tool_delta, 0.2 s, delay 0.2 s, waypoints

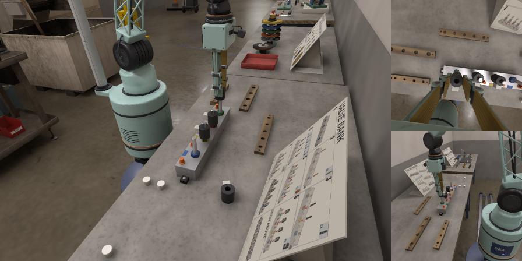R 66 410 839, 0 100 0, -39 0 -92, 38. Base. Camera 582, -4 59 81, 100 7 0

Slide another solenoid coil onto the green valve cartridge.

R500500543500500500462 B500500500
